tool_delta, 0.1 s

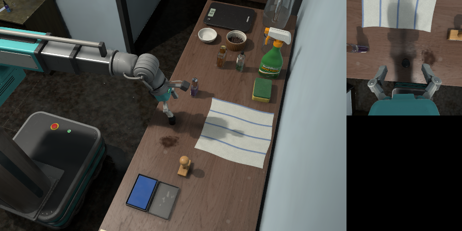R -24 857 629, 41 91 -10, -22 0 -97, 70. Camera 953, -3 82 57, 100 3 0

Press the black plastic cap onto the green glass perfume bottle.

R488500525500500500500
